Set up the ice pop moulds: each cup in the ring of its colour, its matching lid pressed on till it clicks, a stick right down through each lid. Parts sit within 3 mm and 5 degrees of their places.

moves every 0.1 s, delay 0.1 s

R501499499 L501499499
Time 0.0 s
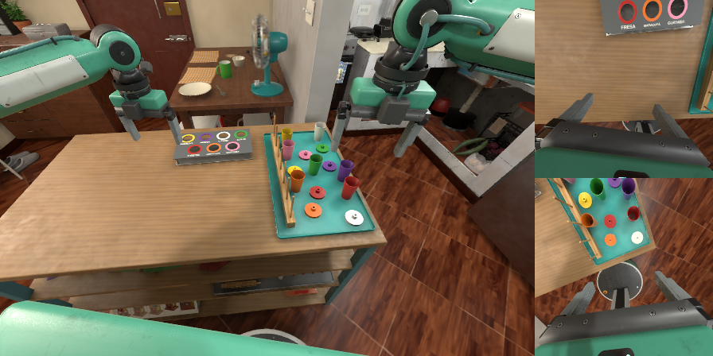C546 R550566330500600499599500486110e632523289 L429585367501600501599500486110e361542303

B502498495
B506492483
R502500499 B512484467
B518476452
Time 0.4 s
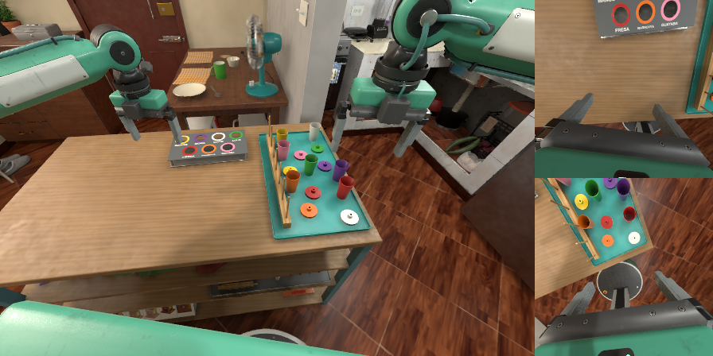C546 R550565331500600499599500486110e634523290 L429585367501600501599499486110e363542303

B521471440
B523468433
L499498497 B524467430
B523468434
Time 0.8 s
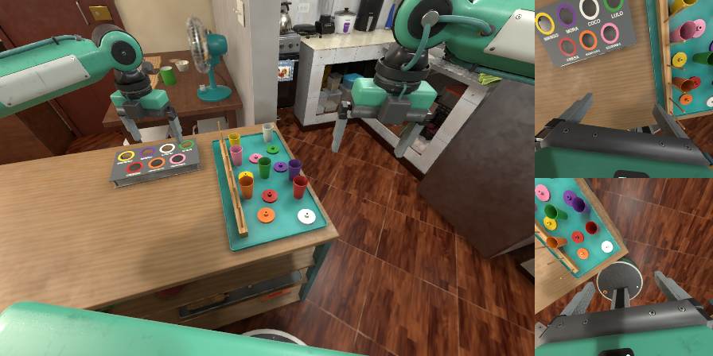C546 R550566330500600499599500486110e628523291 L429585367500600500599500486110e357542298

B520471441
B516477453
B511485468
B506493484
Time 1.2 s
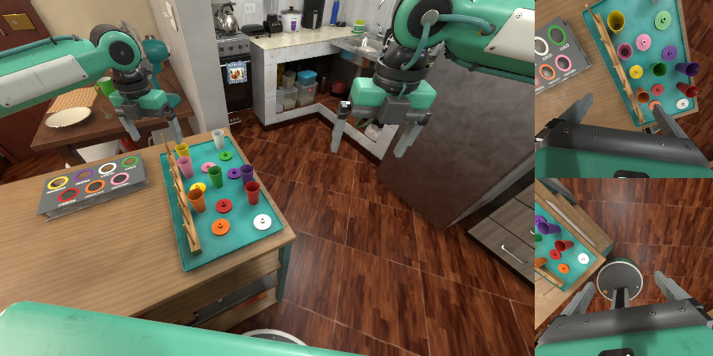C546 R549566330499600499599501486110e630523289 L428585366500600500599500486110e360542302

hold
hold
hold
hold
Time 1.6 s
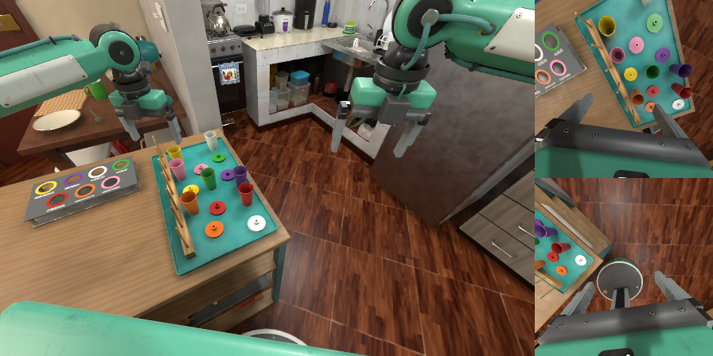C546 R550566330500600499599500486110e632523290 L429585367501600501599499486110e362542303

hold
hold
hold
R510499501 L509504497500500500496
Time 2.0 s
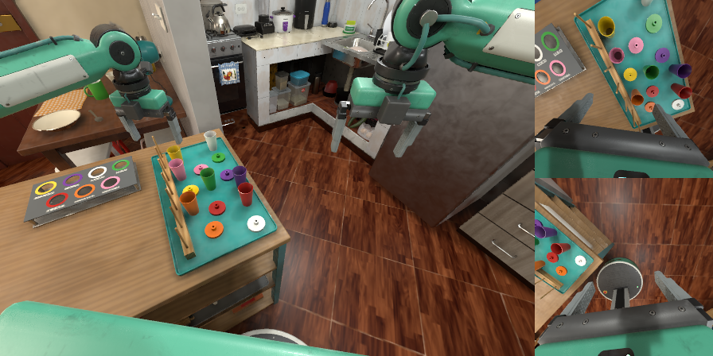C546 R550566330500600499599500486110e632523289 L429585367501600500599500486110e361542303

R522499504 L520511496500500501489
R534500506 L534518495500499501500
R541500508 L542522493500499500492
R543499508e519509480 L546525492500499500500e522503524
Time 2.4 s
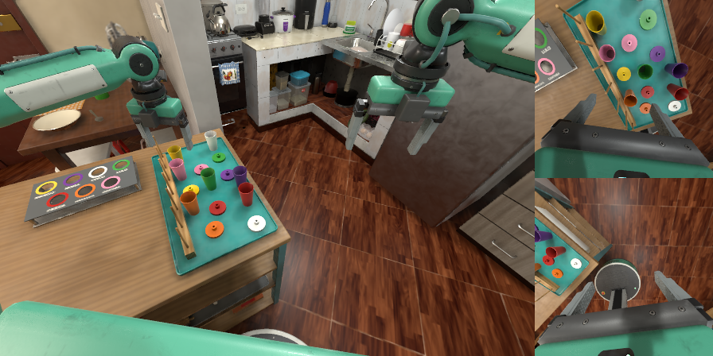C546 R560566333500600499599500486110e636526286 L439591365500600500599500487091e364543306

R542499508e517507481 L546526492501499500493e525502525
R535499507 L545526492501499500500
R527499505 L545526492500499500492
R515499502 L545526493500499500500
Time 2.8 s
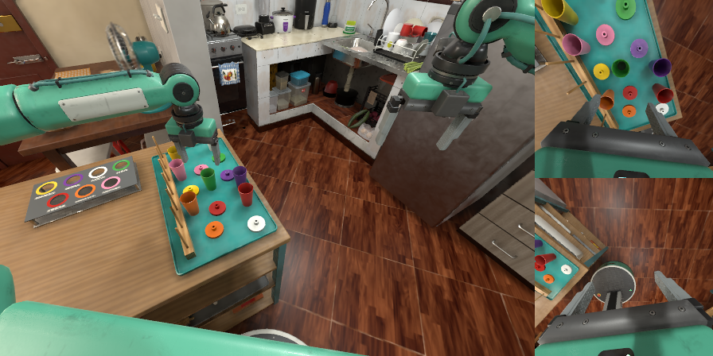C546 R576566336499600499599501486110e644530277 L458603362500600501599501488076e374545317

L545526493500499499493
L545526492500499499500e533508523
R499499499 L542525492500499500497
L532522495501499500500
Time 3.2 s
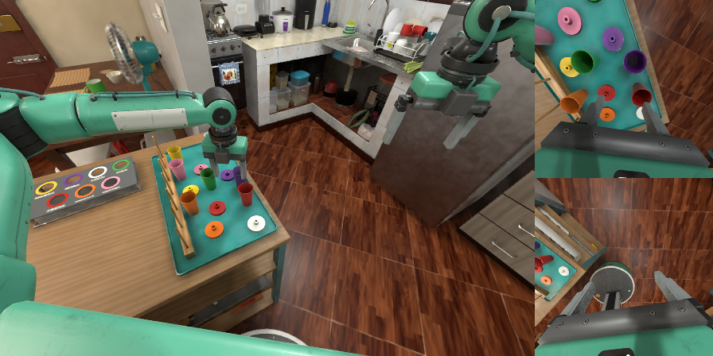C546 R578566336500600499599500486110e645530276 L477614359500600500599500490066e387548327

L521519496
L509510497
L502502499
hold
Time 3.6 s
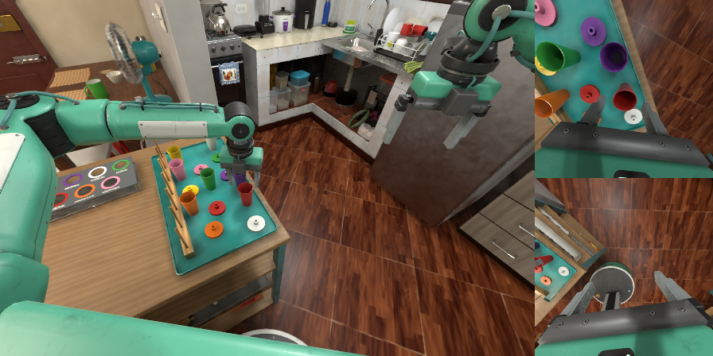C546 R578566337500600499599500486110e645530276 L484621358500600500600501491066e396552332

hold
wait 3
R499498498
L500499498
hold
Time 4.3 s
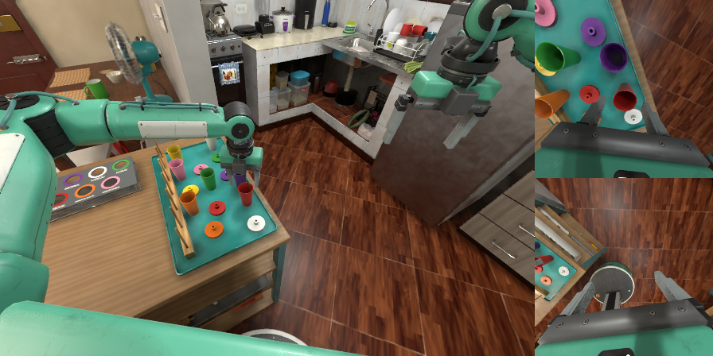C546 R578566336500600499599500486110e645530276 L484620358500600501600500491066e396552332

hold
hold
L500506498
L501514498
L501518498
